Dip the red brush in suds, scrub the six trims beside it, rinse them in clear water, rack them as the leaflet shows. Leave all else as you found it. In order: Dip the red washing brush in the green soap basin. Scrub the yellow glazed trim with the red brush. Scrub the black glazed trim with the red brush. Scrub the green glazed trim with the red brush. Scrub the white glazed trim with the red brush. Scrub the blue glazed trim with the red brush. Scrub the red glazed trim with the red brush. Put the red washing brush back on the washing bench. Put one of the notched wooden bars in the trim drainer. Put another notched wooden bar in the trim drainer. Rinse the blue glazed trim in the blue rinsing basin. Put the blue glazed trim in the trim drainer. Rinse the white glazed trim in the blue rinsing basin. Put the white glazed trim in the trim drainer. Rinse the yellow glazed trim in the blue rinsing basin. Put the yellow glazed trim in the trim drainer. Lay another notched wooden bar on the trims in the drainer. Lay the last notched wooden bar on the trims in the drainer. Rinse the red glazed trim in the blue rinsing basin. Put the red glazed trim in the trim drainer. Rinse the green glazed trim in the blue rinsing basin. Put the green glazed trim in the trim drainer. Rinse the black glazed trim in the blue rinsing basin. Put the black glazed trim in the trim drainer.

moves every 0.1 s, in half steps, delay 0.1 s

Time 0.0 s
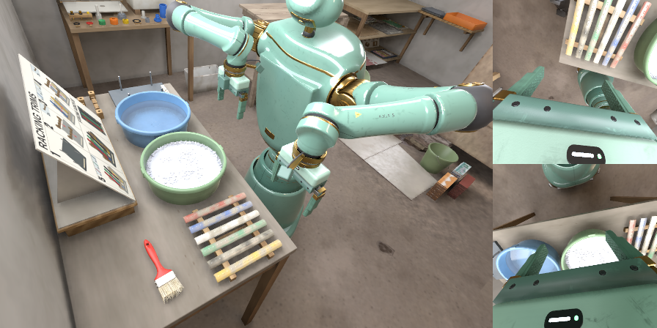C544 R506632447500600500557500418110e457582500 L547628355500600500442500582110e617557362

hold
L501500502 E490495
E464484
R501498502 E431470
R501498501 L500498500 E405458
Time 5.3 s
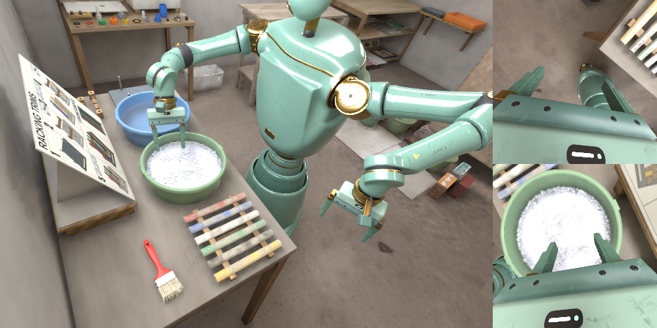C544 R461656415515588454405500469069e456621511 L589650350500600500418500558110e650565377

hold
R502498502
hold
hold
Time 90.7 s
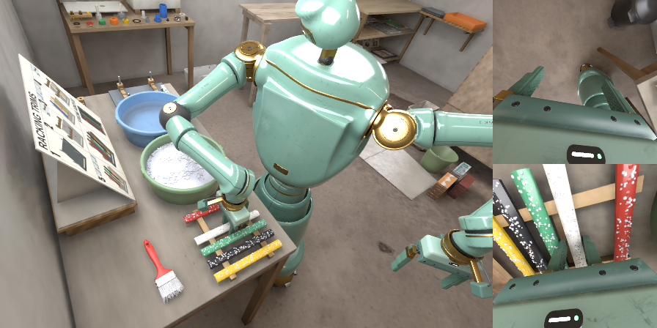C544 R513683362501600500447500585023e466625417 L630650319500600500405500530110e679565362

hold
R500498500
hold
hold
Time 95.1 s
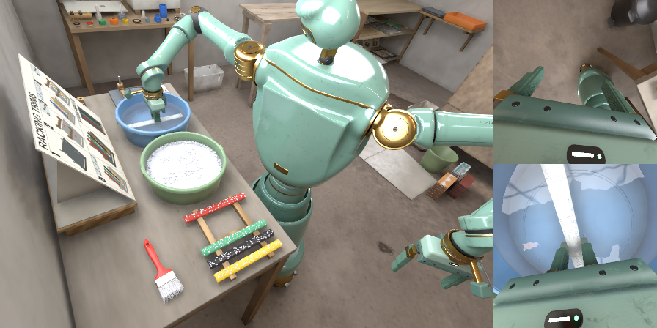C544 R437678471500600500447500585023e469592528 L629650319500600500405500530110e679565362

R485500526
R475500540
R475500538
R486498524
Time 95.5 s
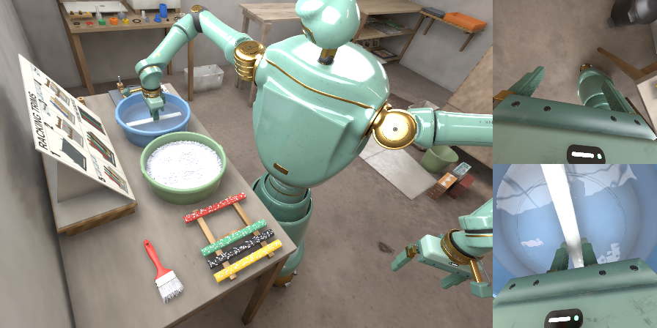C544 R433678478500600500447501585023e472591529 L629650319500600500405500530110e679565362

hold
hold
R500500500
R500500498
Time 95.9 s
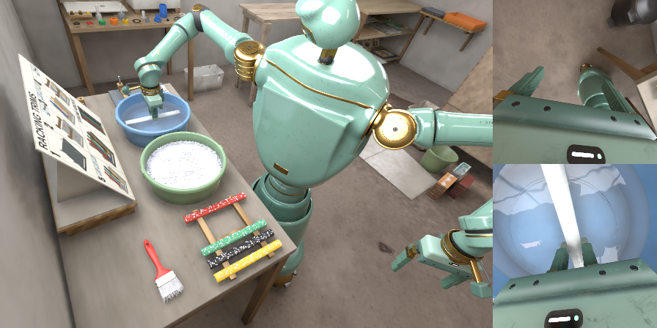C544 R432678479500600500447500585023e472590530 L629650319500600500405500530110e679565362

R511500482
R522500465e489508492
R525498458e487510492
R522498465e489510492
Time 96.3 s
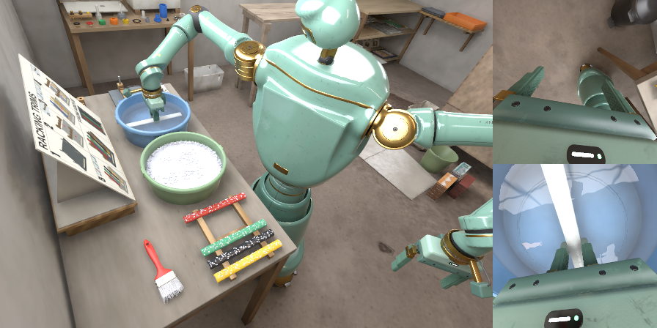C544 R435678473500600500447500585023e470592528 L629650319500600500405500530110e679565362

R505492495
R486484522
R486470522
R494462509
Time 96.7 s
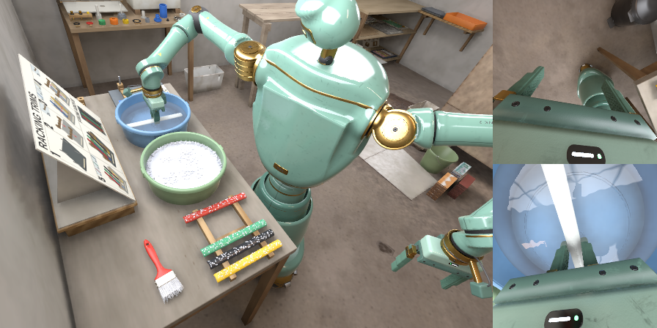C544 R435673475500600500447500585023e472591529 L629650319500600500405500530110e679565362

R500466502
R500478500
R500484500
R500486500
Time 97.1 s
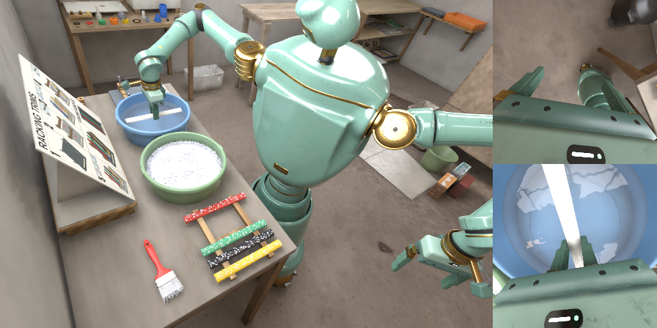C544 R435669475500600500447500585023e473590530 L629650319500600500405500530110e679565362

R500486500
R502484500
R502484502
R500486502
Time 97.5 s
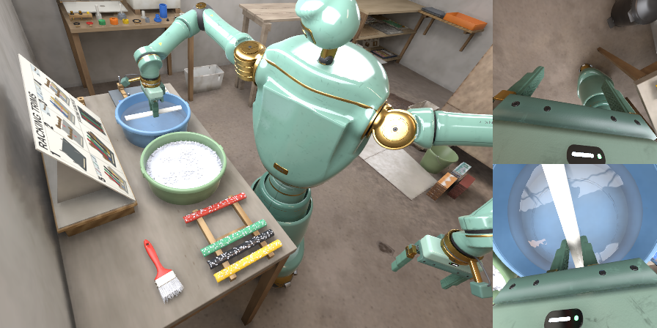C544 R435666475500600500447500585023e474589531 L629650319500600500405500530110e679565362

R500486500
R500486500
R500484500
R500484500
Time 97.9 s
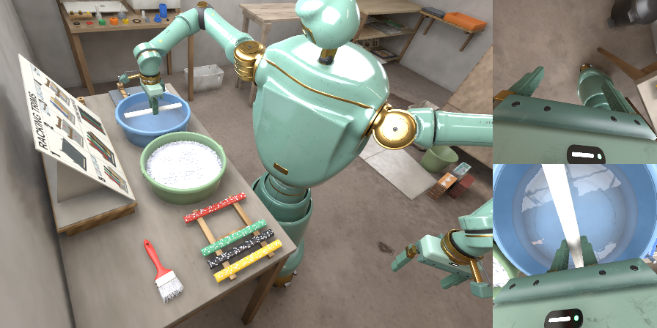C544 R435663475500600500447500585023e475588531 L629650319500600500405500530110e679565362

R500486500
R500484500
R500482502
R497482508
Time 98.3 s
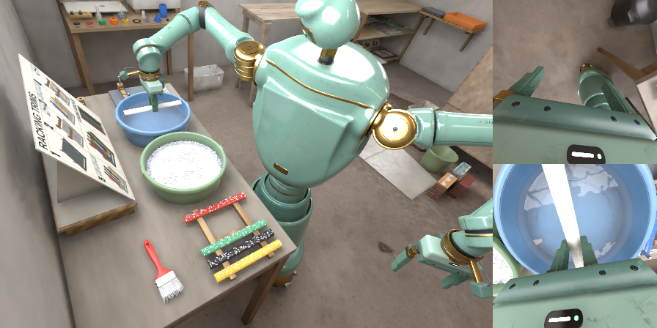C544 R435659475500600500447500585023e475588532 L629650319500600500405500530110e679565362

R483484526e513498508
R467488549e515500509
R454494569e518496511
R445500582e515494509
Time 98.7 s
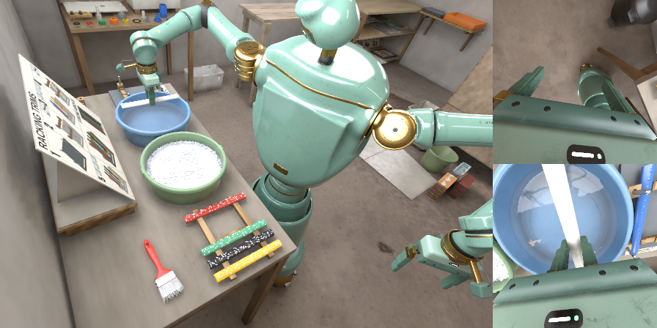C544 R427657486501600499447501585023e478587533 L629650319500600500405500530110e679565362

R441502587e508496503
R441500587e500498500
R441500585e494500497
R441500587
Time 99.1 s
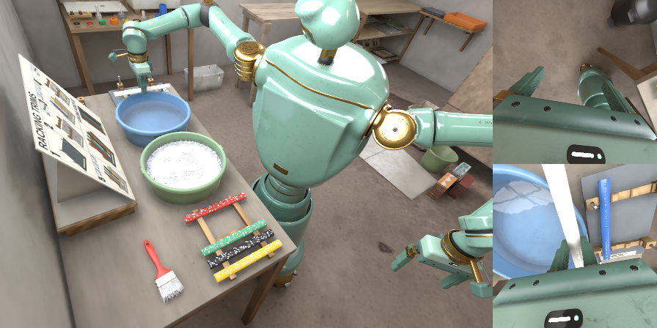C544 R414657505501600499447501585023e479587534 L630650319499600500405499530110e679565362

R441502587
R443502584
R452502569
R465500549
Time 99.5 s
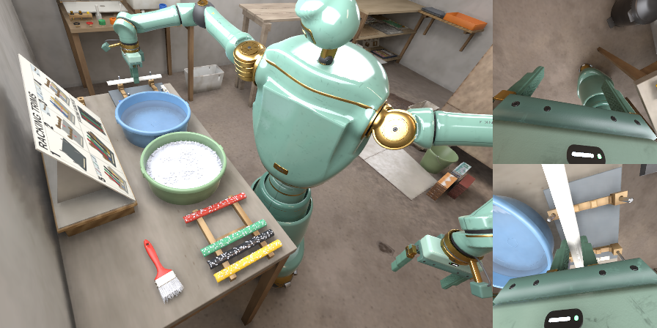C544 R404658521501600499447501585023e474587530 L629650319499600500405500530110e679565362

R481498527
R494498509
hold
hold
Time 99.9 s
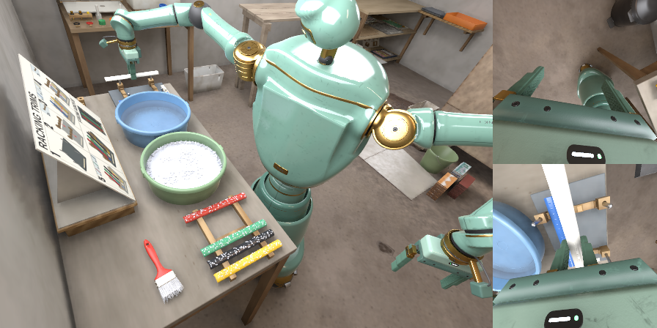C544 R402658524500600500447500585023e472588529 L629650319500600500405500530110e679565362

hold
hold
hold
hold
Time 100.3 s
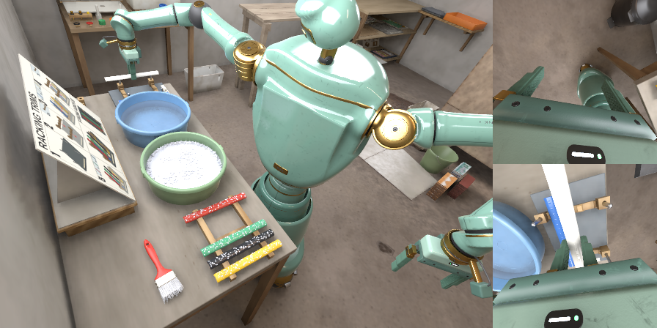C544 R402658524500600500447500585023e472588529 L629650319500600500405500530110e679565362

hold
R507520505e505512505
R516542511
R524562516
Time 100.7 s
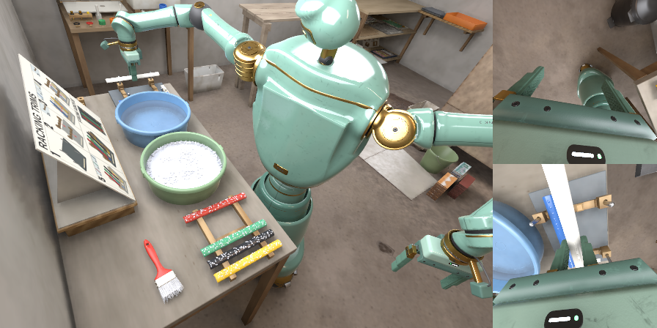C544 R404662525500600500447500585023e473589530 L629650319500600500405500530110e679565362

R528572517502500500500
R520566512
R510554504
R502540502
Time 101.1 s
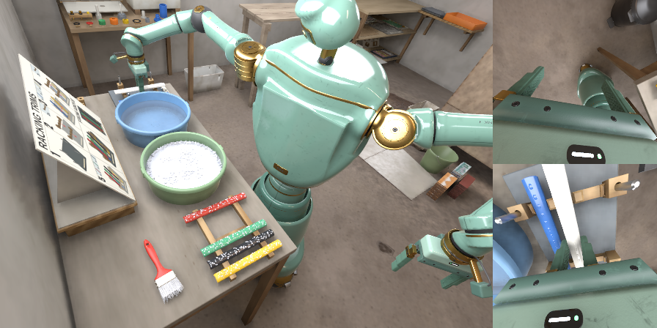C544 R408676527500600501447499585023e473592531 L630650319500600500405500530110e679565362

R502528502e492514497
R500512500e498512500
R500502500
hold
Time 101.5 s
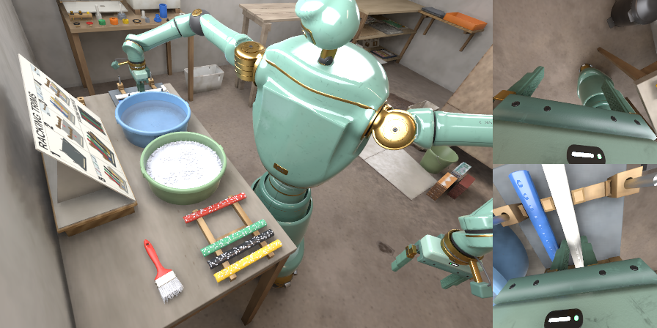C544 R408680527501600501447499585023e472595530 L630650319500600500405500530110e679565362

hold
hold
hold
hold
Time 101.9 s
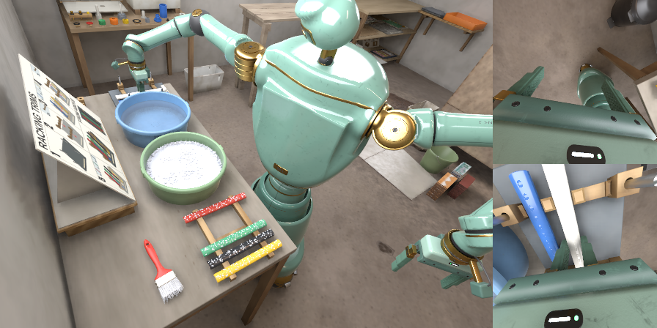C544 R408680527501600501447499585023e472595530 L630650319500600500405500530110e679565362

R500500500500500500514
R500500500500500500509
hold
hold
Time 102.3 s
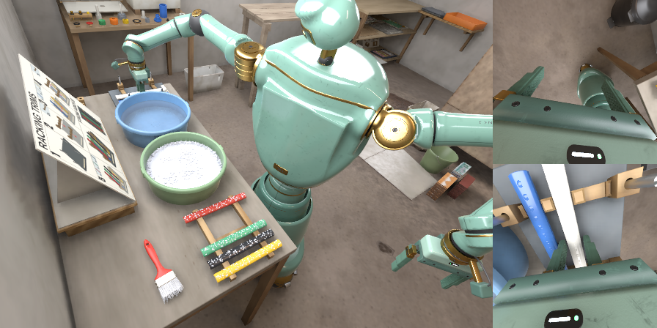C544 R408680527501600501447499585032e472595530 L629650319500600500405500530110e679565362

hold
hold
R502472500
R502442500
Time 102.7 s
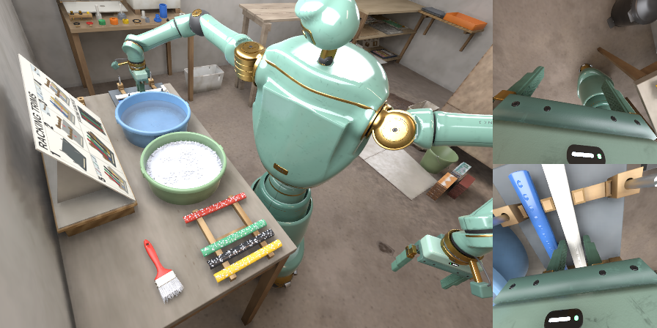C544 R408676527500600501447499585032e473594531 L629650319500600500405500530110e679565362

R502418500
R503408492
R512420466e519470509
R526446433e517482509
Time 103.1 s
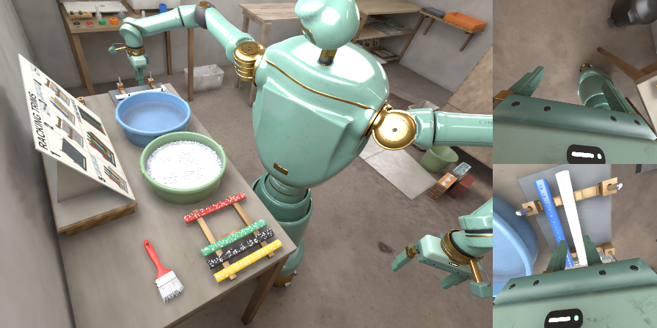C544 R410659522500600501447499585032e478587533 L629650319500600500405500530110e679565362

R534472410e511490506
R537490401e502494500
R540498395e494502497
R540500395498500498500e489506494
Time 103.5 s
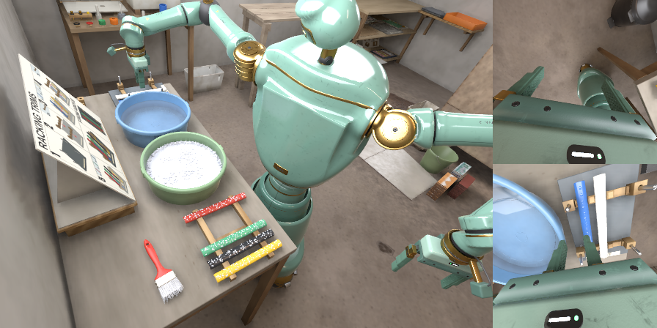C544 R416657504500600502447499585032e479585534 L629650319500600500405500530110e679565362

R540500397e483508491
R540500397e476510486
R542500398e469514480
R543500400
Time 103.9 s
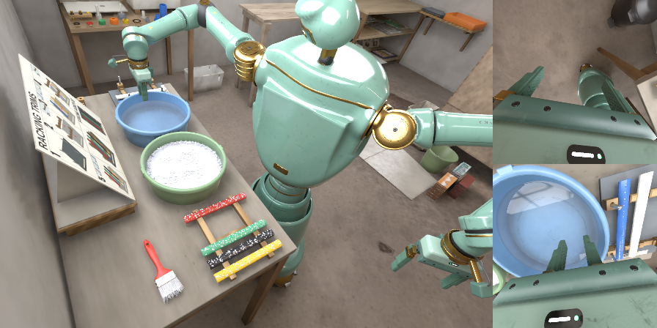C544 R426657479500600501447499585032e474587531 L629650319500600500405500530110e679565362

R545500400
R547500403
R547498403
R549498403
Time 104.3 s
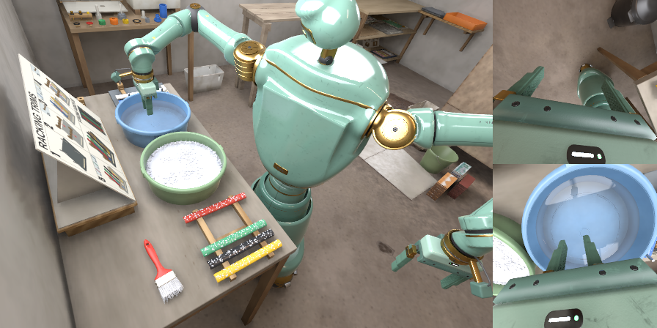C544 R434657460500600501447499585032e465591524 L629650319500600500405500530110e679565362

R551500403
R553500404
R553500405
R555500406
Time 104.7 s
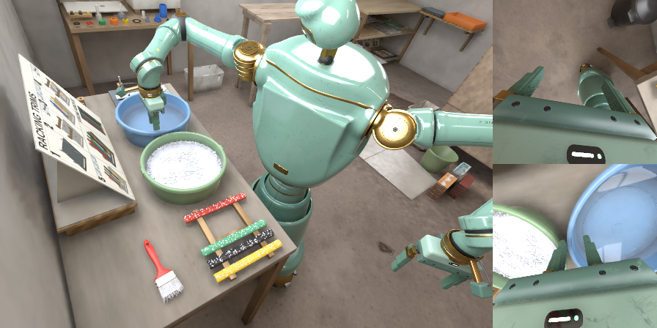C544 R446657437501600501447500585032e453597510 L629650319500600500405500530110e679565362

R552498407
R555498406e458526402
R555498406e465524397
R553498405
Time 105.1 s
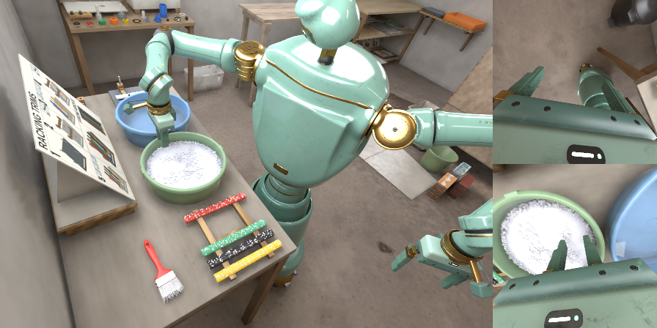C544 R458657416501600501447500585032e444603489 L629650319500600500405500530110e679565362

R554500408
R557500406
R557500406
R556498408
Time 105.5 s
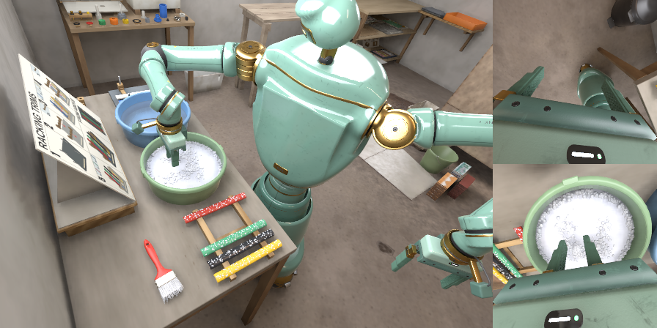C544 R468657398501600501447500585032e442608465 L629650319500600500405500530110e679565362

R558498408
R560498411
R560498411
R560500411
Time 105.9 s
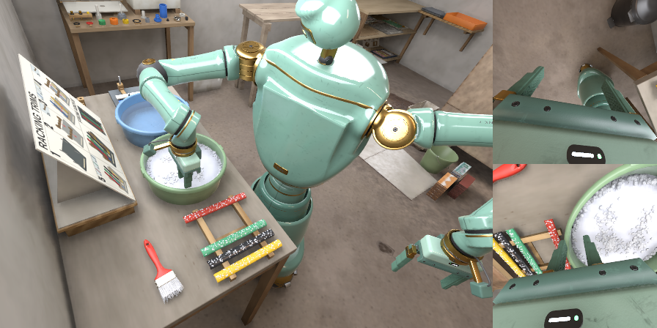C544 R480657379501600501447500585032e447610441 L629650319500600500405500530110e679565362

R562500411
R564498411
R565498414
R565500416
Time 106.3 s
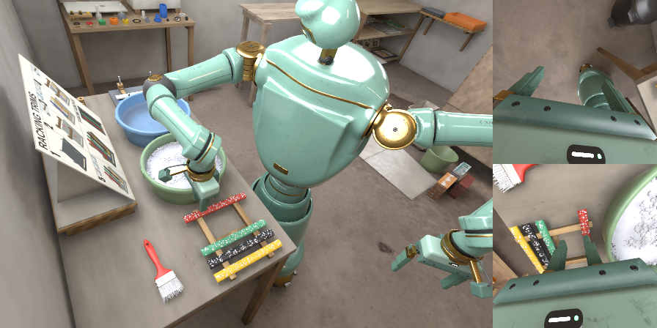C544 R496657357501600501447499585032e458609420 L630650319500600500405500530110e679565362

R565500416
R565498414
R567498414
R564500420498500502500
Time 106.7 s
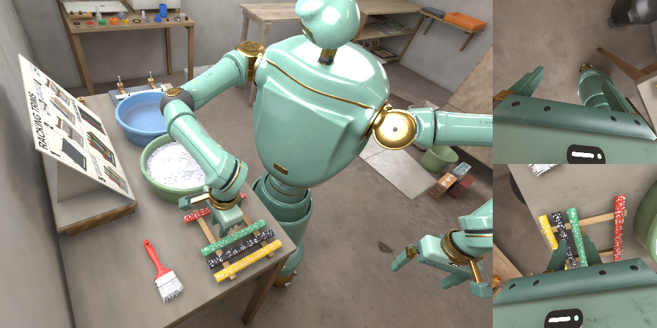C544 R510657339501600501447499585032e475607404 L630650319500600500405500530110e679565362

R552500434
R539500450
R521500473
hold
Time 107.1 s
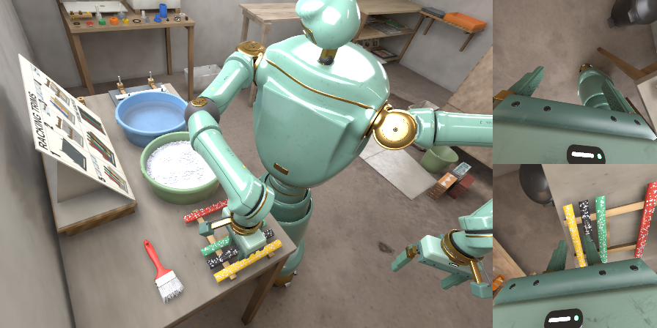C544 R517657330500600501448499585032e489605396 L630650319500600500405500530110e679565362

R496498499
hold
hold
R500500500
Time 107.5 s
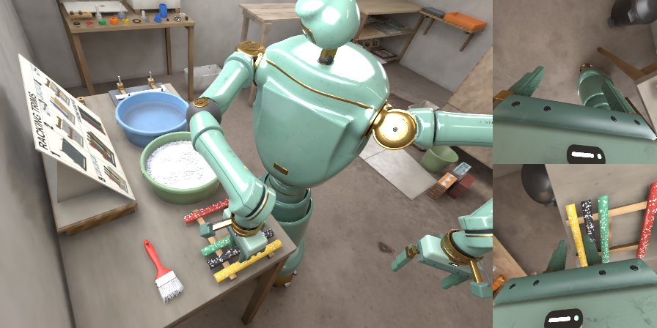C544 R517657330500600500447500585032e489605396 L630650319500600500405500530110e679565362

hold
hold
hold
R512518510
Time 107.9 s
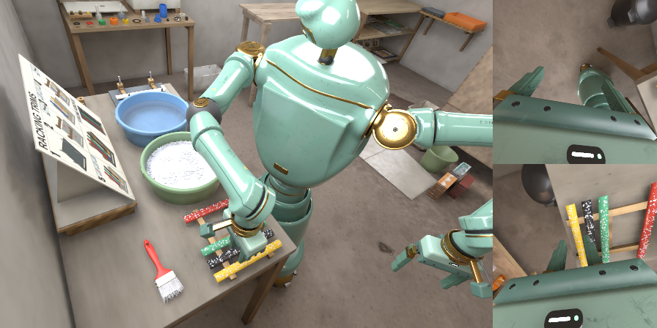C544 R517657330500600500447500585032e489605396 L630650319500600500405500530110e679565362

R527540519
R540558527
R548570530
R540572527
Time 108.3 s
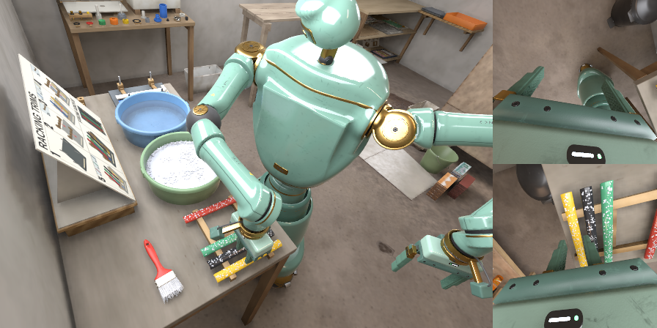C544 R525669335500600500447500585032e489613397 L630650319500600500405500530110e679565362

R528566517
R513556508498500498500
R503544505
R500526502
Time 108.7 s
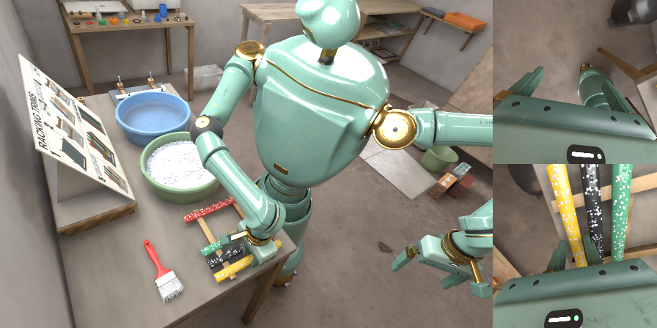C544 R528682337501600500447501585032e491622399 L629650319500600500405500530110e679565362

hold
hold
R500498502500500500468
hold
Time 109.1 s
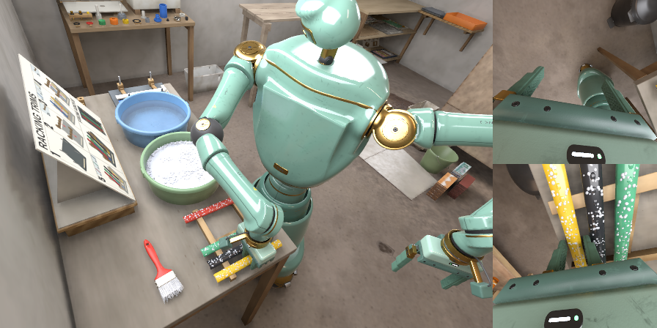C544 R528683337501600500447501585023e491622399 L630650319500600500405500530110e679565362

hold
hold
hold
hold
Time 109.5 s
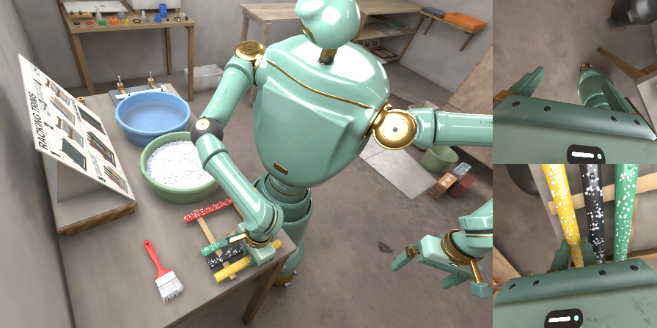C544 R528683337501600500447501585023e491622399 L630650319500600500405500530110e679565362

R502472500
R502444500
R500420500
R497410506
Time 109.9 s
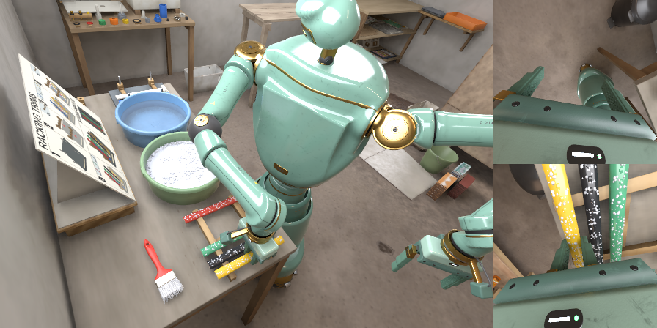C544 R529670337501600499447501585023e489616398 L630650319500600500405500530110e679565362

R481412519
R461424536
R440454555502500500500
R425482568
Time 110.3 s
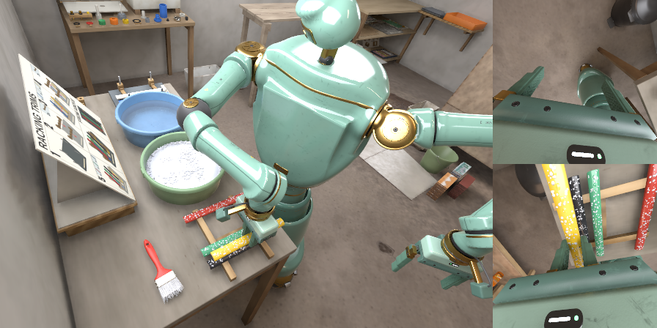C544 R521657344500600499447501585023e478608402 L630650319499600500405499530110e679565362

R421498574
R420500576
R422500576
R424500578
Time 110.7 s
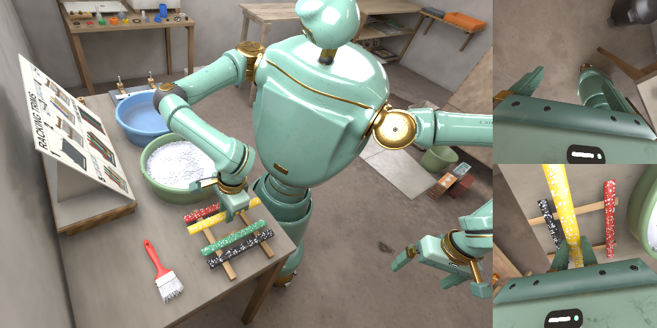C544 R505657359500600499447501585023e461608417 L629650319499600500405499530110e679565362

R425502581
R427502583
R431500586e449504595
R435500586
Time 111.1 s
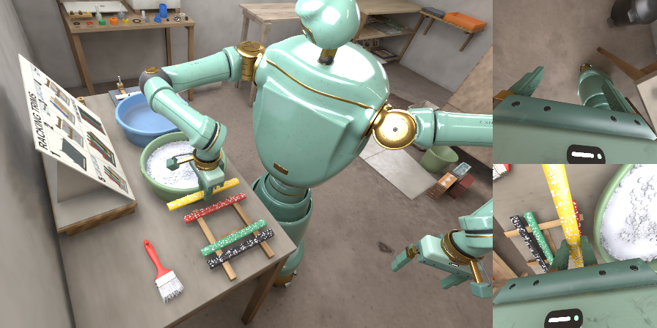C544 R490657377501600499447501585023e448608436 L629650319499600500405499530110e679565362

R434502588
R436500591
R438500591
R438502589
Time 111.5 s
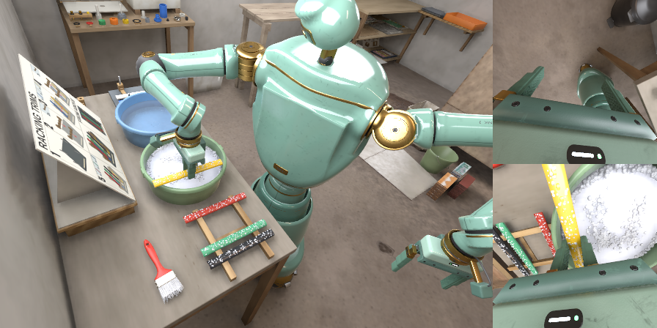C544 R474657398500600499447501585023e442607459 L629650319499600500405499530110e679565362

R438502591
R438500591
R440500591
R442500592
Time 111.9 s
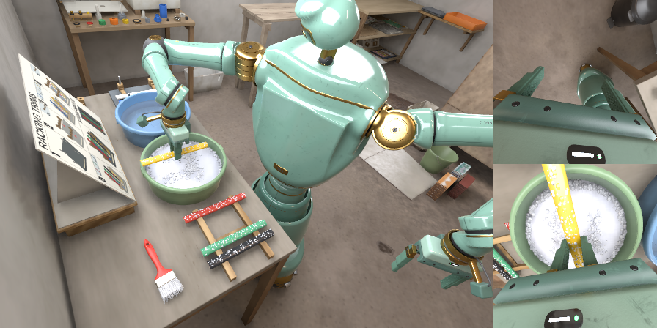C544 R463657415501600499447501585023e443603484 L629650319499600500405499530110e679565362

R444500592
R447500595
R451500595
R453498597
